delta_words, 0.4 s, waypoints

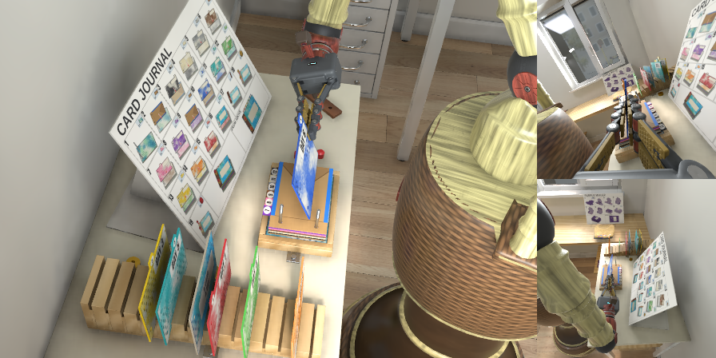R 116 954 910, -13 4 -99, -92 36 14, 2. Camera 1876, 3 77 64, 100 -5 0

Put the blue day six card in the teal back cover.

R left 5 up 8 tipnear 2 cw 3 tipright 42 close 2
